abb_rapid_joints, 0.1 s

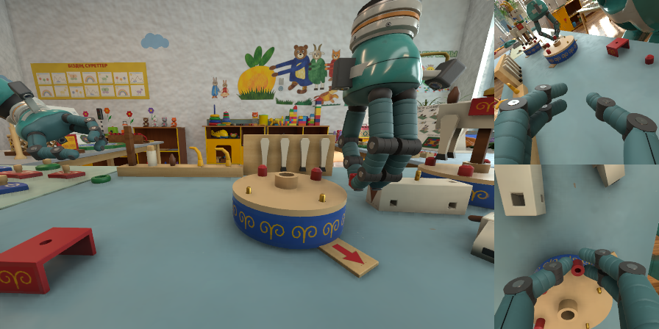R joints 135 67 -90 126 106 -78 -98, 404 -109 69, -4 2 -100, -100 -5 4, 9, tips 0 -13 145, 12 11 146, -12 14 146. L joints 120 91 -120 69 0 97 116, 471 353 91, -24 -90 -35, -80 39 -46, 23, tips 0 21 146, 12 -19 147, -12 -19 147. Torso joints 298. Base. Head 6 12. Camera 178 10 127, 97 11 -21, 11 -99 0
T_ROB_R: MoveAbsJ [134.7,67.3,-90.2,125.8,106.1,-77.6,-98.4], vmax, fine, tool0;
T_ROB_R: g_MoveTo 8.7;
T_ROB_R: Set_thumb [0.0,-13.3,145.1];
T_ROB_R: Set_index [11.5,10.6,145.9];
T_ROB_R: Set_middle [-11.5,14.5,146.4];
T_ROB_L: MoveAbsJ [120.0,91.0,-119.8,69.4,-0.3,97.3,116.0], vmax, fine, tool0;
T_ROB_L: g_MoveTo 22.7;
T_ROB_L: Set_thumb [0.0,20.5,145.6];
T_ROB_L: Set_index [11.5,-19.2,146.9];
T_ROB_L: Set_middle [-11.5,-19.4,146.8];
Set_torso [297.9];
Set_base [0.0,0.0,0.0];
Set_head [6.3,12.0];

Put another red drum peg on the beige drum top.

T_ROB_R: MoveAbsJ [134.8,67.0,-90.1,125.5,106.3,-77.6,-97.9], vmax, fine, tool0;
T_ROB_R: g_MoveTo 5.8;
T_ROB_R: Set_thumb [0.0,-11.6,144.5];
T_ROB_R: Set_index [11.5,10.5,145.9];
T_ROB_R: Set_middle [-11.5,12.5,146.0];
T_ROB_L: MoveAbsJ [126.7,91.7,-119.3,71.1,-11.8,95.1,119.1], vmax, fine, tool0;
T_ROB_L: g_MoveTo 22.5;
T_ROB_L: Set_thumb [0.0,20.6,145.5];
T_ROB_L: Set_index [11.5,-19.1,147.0];
T_ROB_L: Set_middle [-11.5,-18.9,146.9];
